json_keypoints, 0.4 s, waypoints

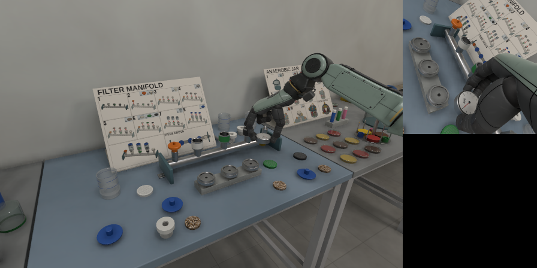R 535 -62 126, 0 1 -100, 98 21 0, 42, tips 19 24 148, 31 86 150, 8 85 150, -13 51 68. Camera 293 628 473, 53 -73 -43, -81 -58 0
{"arm": {"points": [535.4, -62.3, 245.6, 504.9, -68.2, 125.6, 565.4, -55.0, 125.6], "thumb": [19.3, 24.4, 148.3], "index": [30.8, 85.6, 150.1], "middle": [8.0, 85.0, 149.5], "ring": [-13.5, 50.6, 68.3]}}

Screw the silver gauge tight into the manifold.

{"arm": {"points": [567.0, -152.6, 266.6, 543.4, -151.5, 146.6, 590.4, -154.1, 146.6], "thumb": [20.7, 46.3, 143.5], "index": [29.8, 73.0, 146.7], "middle": [8.0, 74.6, 146.3], "ring": [-13.5, 50.6, 68.2]}}
